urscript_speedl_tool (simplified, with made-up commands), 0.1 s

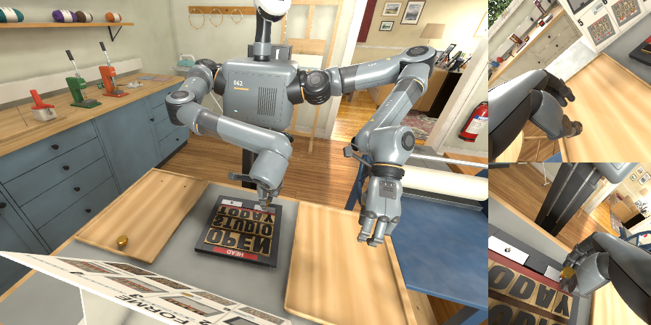R 78 483 512, 0 100 0, 32 0 95, 19, tips 17 29 123, 25 64 125, 6 64 124, -13 42 57. L 305 425 358, 0 100 0, 31 0 95, 39, tips 16 -18 124, 26 -74 125, 6 -74 125, -13 -40 66. Base. Camera 538, 1 55 84, 100 -2 0

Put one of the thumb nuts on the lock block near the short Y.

right: speedl(in_tool([0.001, -0.002, 0.009, 0.00, 0.00, 0.00]), a=5)
right: rq_move(245)
right: set_thumb([0.000, 0.000, 0.000])
right: set_index([0.000, 0.000, 0.000])
right: set_middle([0.000, 0.000, 0.000])
right: set_ring([0.000, 0.000, 0.000])
left: speedl(in_tool([0.000, 0.000, 0.000, 0.00, 0.00, 0.00]), a=5)
left: rq_move(151)
left: set_thumb([0.000, 0.000, 0.000])
left: set_index([0.000, 0.000, 0.000])
left: set_middle([0.000, 0.000, 0.000])
left: set_ring([0.000, 0.000, 0.000])
set_base([0.000, 0.000, 0.00])
